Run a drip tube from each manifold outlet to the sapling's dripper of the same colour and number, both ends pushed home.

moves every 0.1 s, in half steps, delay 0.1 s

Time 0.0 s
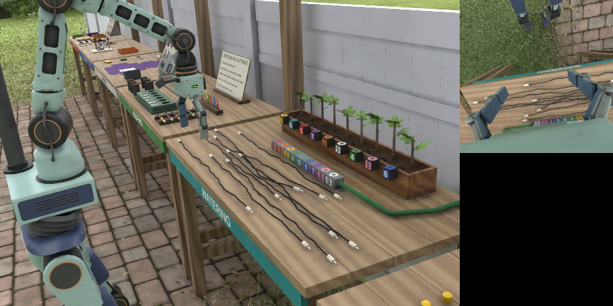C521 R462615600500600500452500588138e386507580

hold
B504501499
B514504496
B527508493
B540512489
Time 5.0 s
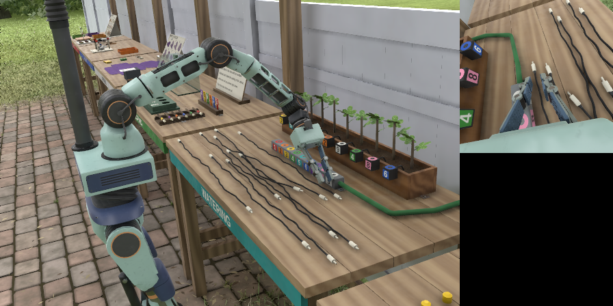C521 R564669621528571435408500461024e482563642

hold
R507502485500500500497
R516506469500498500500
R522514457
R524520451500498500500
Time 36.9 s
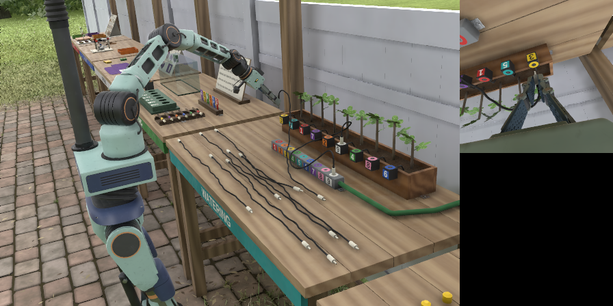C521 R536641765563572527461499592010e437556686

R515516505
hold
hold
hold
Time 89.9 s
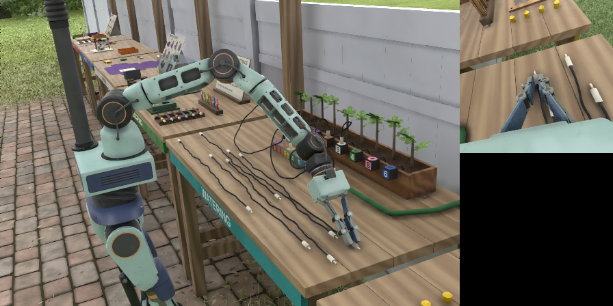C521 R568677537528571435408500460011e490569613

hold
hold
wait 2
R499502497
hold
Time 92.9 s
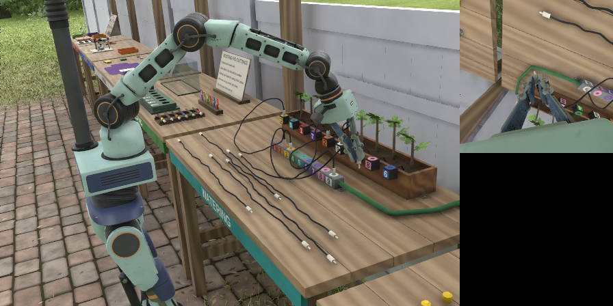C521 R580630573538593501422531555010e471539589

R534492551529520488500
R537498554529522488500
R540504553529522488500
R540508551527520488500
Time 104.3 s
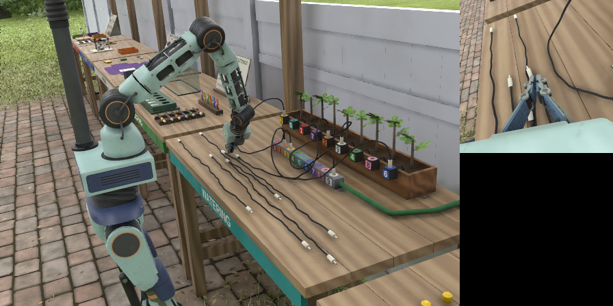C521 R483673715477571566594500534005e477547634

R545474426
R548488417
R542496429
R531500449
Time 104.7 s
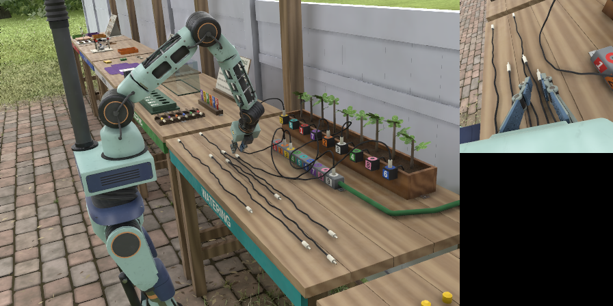C521 R493669699477571566594500533025e475542627

R517500472
hold
hold
hold
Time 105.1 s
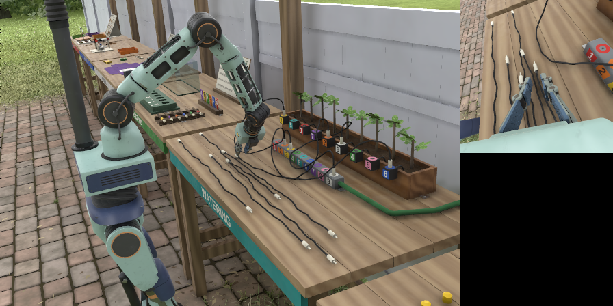C521 R496669694477571566594500534025e476542623

hold
R497504516500500500493
R492510533
R487518548
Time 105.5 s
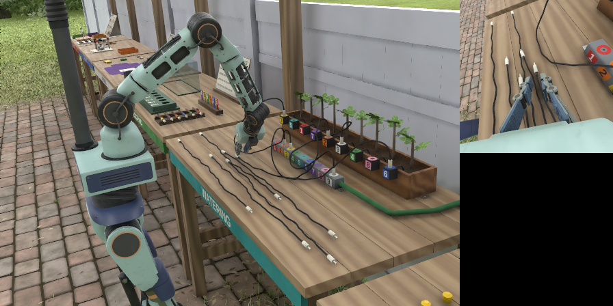C521 R496669695477571566594500533022e476543624

R483524551
R486526544500498500500
R492526531
R494524517
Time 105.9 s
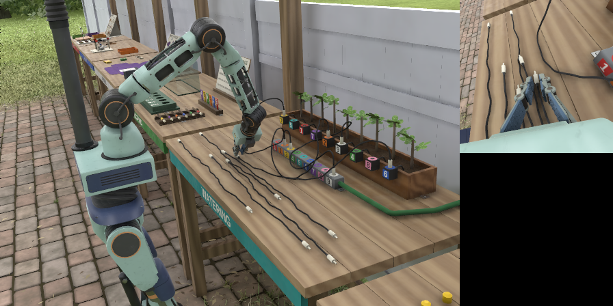C521 R492674706476571566594500535018e478547630

R498520506
hold
R500510500500502500483
hold
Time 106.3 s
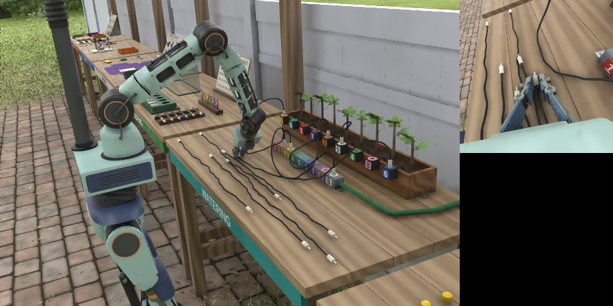C521 R492676707475571566594500534018e480550631

hold
hold
hold
hold
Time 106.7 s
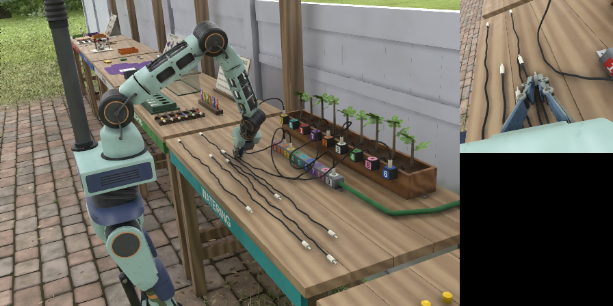C521 R491677707475570567594501534011e480550631

hold
hold
R506496500496496492500
R511484497494492486500
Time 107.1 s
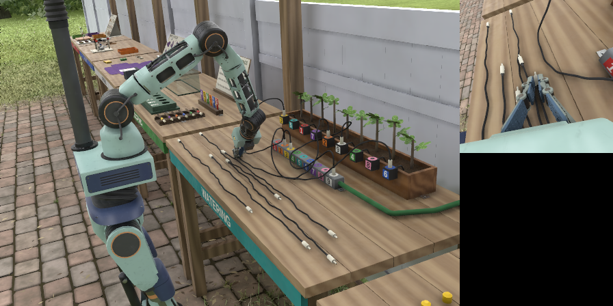C521 R491677707475571566594501535010e480550631

R511468493492484480500
R513458487491480476500
R514452483488478473500
R515454480488476473500
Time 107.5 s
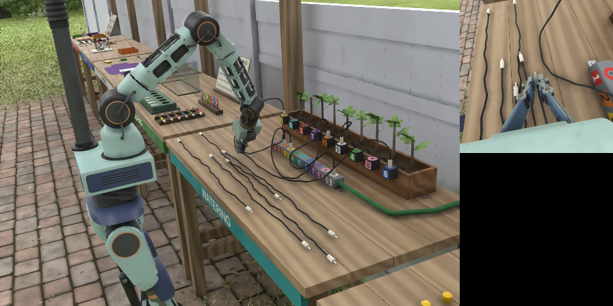C521 R494669705480578559588488546010e474542633

R518454476488478473500
R521454473488478473500
R522454471487478475500
R523456467487478475500
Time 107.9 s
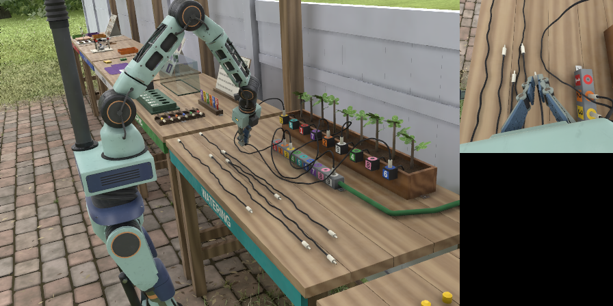C521 R498660701487586550577477559010e463531635

R526458466488476473500
R529458463488476473500
R529462461488478473500
R531466462488478473500
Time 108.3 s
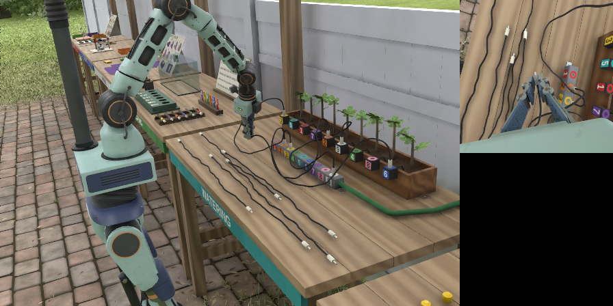C521 R504650692498592539558469575010e453523635

R534468460488478473500
R536470459488478473500
R539474458488478473500
R541478458488478473500
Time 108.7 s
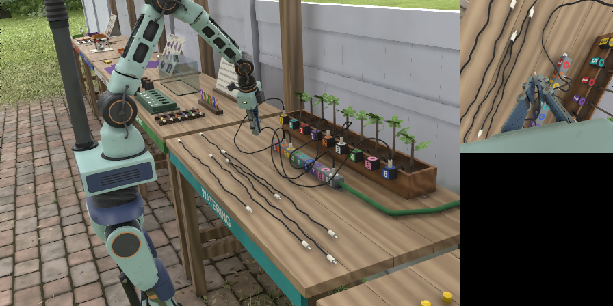C521 R511643685510594533540466585010e446518632

R543482459488478473500
R544486460488478473500
R544492462488478473500
R543498463490480474500
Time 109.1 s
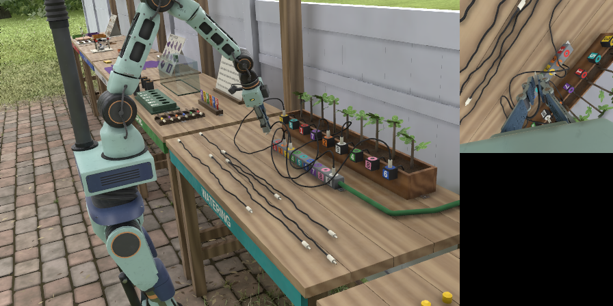C521 R520639676524593527518468593010e443515630

R545502466488478473500
R548504467488478473500
R547512471488478473500
R547518473490478474500
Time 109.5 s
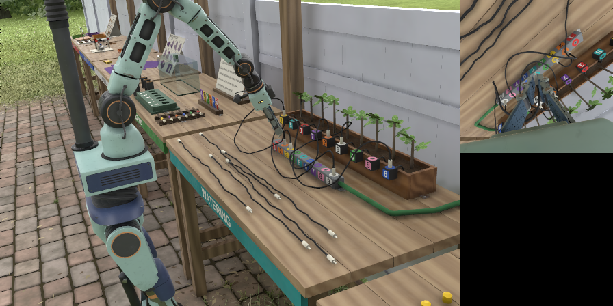C521 R531640668540588524494476597010e445516627

R547522477490478474500
R548526480488478473500
R547534486488478471500
R545540491490478474500
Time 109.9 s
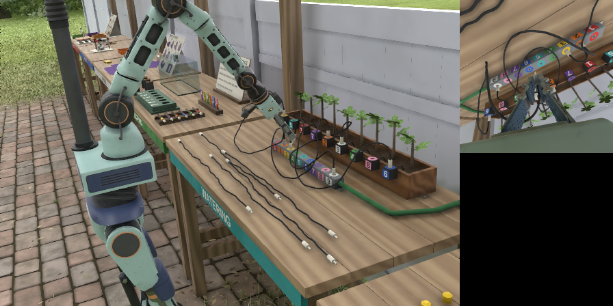C521 R542645663553581524473489596010e453519623

R545548496491482476500
R548554501493486481500
R541550505
R530536505499498497500
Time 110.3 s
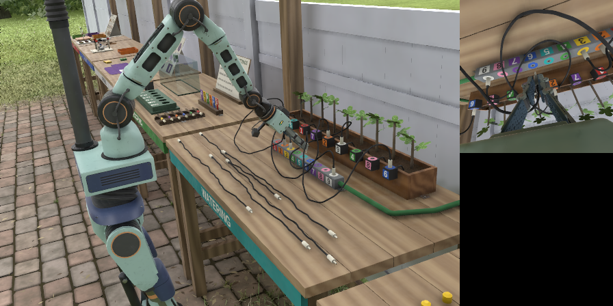C521 R552656662562574527461499592010e465529621

R515516505
hold
hold
hold
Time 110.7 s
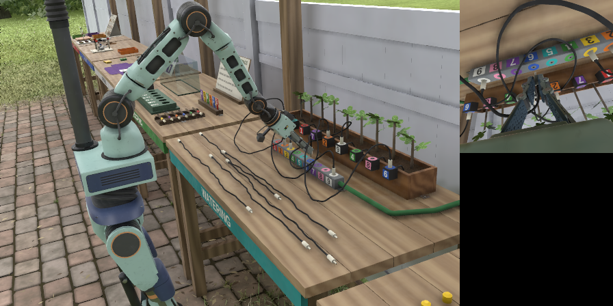C521 R555659663562574527460500592010e469533622

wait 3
R501510498
R501520498
R501524498
R499518497
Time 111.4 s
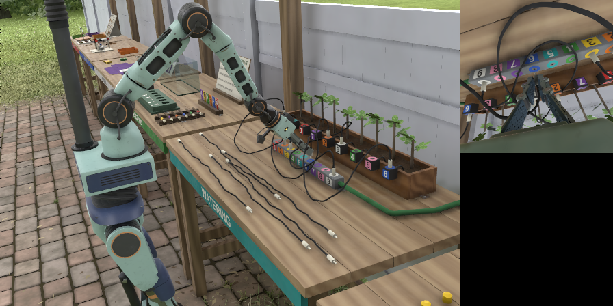C521 R555661663562574527460500592010e471535622

R499516497
R496518499499500502500
R496526499498500506500
R494530498
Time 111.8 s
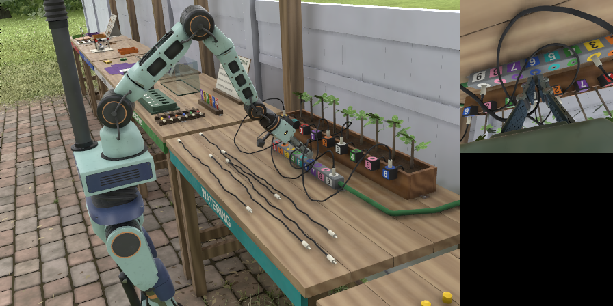C521 R554664662563573527460500592010e472537621

R492536498498500508500
R490540497496500511500
R490546497496500513500
R489554496495500515500
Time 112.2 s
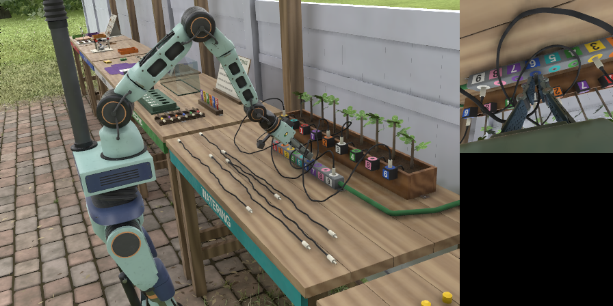C521 R555665663563573528460500592010e473538621

R487560496494500517500
R487564496494500519500
R487560496
R487548496
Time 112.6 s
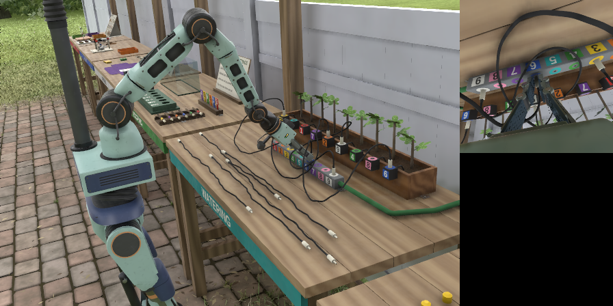C521 R555667662562574528460499592012e474539621

R492524498496500507500
R500502500498500499500
R500496500501500498500
hold
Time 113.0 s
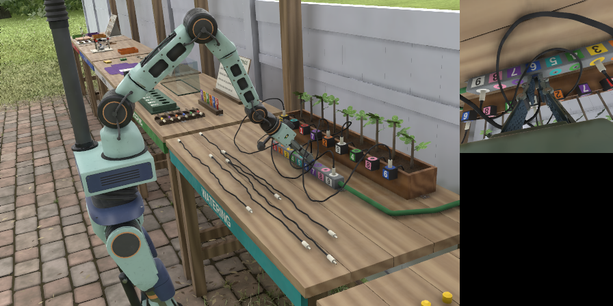C521 R555667663562573527460500592010e474539622

hold
R502496501500500500510
R502496501500500500506
hold
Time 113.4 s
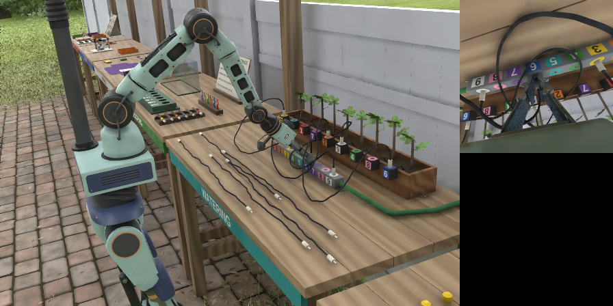C521 R555667663562573527460499592012e474539621

hold
R500496500
R505468504501500496500
R513442506502500492500
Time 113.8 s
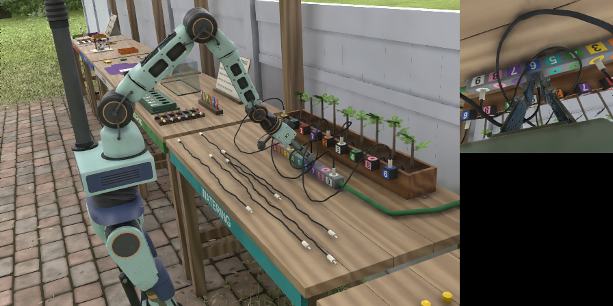C521 R555666663562573527460499592017e473538621

R509456505
R502486501501500498500
hold
R500502500500500500491
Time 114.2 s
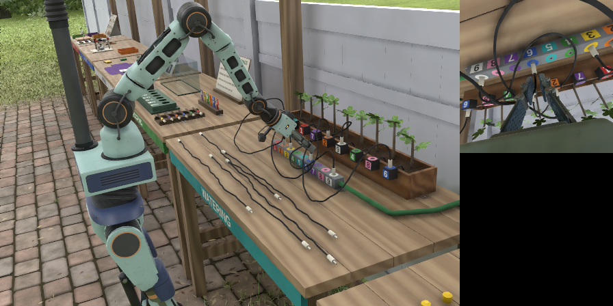C521 R556658663565571528460500592017e470534621

hold
hold
hold
hold
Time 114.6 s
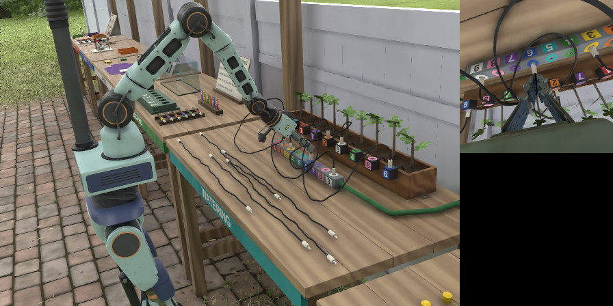C521 R557658663565571528460500592005e470534621

R502504501
R502508501
R500512500
R497514501499500502500
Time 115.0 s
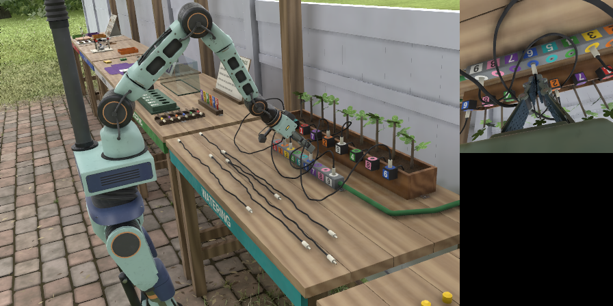C521 R557659663565571528460500592005e470535621

R496518501499500504500
R496524499498500506500
R494528498498500506500
R494530498498500508500
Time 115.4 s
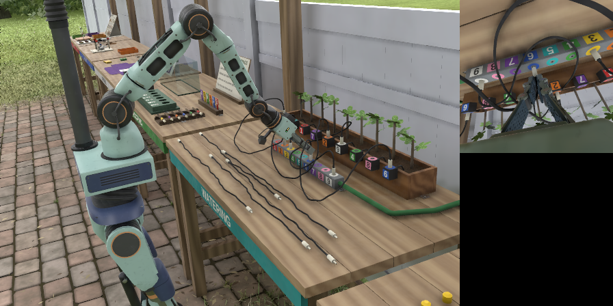C521 R556661663564572528460500592006e471536621

R494538500497500510500
R494544500496500511500
R492550499496500511500
R492556499496500511500
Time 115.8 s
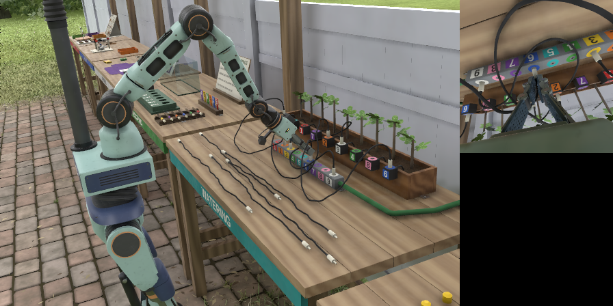C521 R556661663563572528460500592007e472536622

R492556499
R494550500
R499520502499500504500
R506492502501500496500
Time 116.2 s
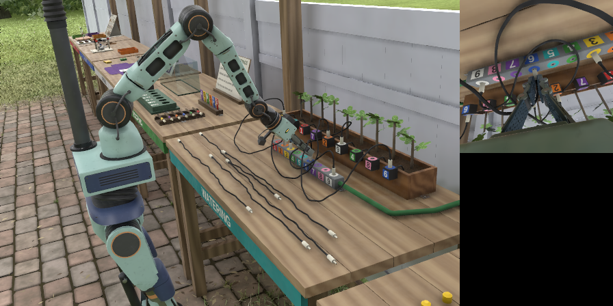C521 R556662663563573527461500592007e472537622

R508486502502500494500
hold
R506494502
hold
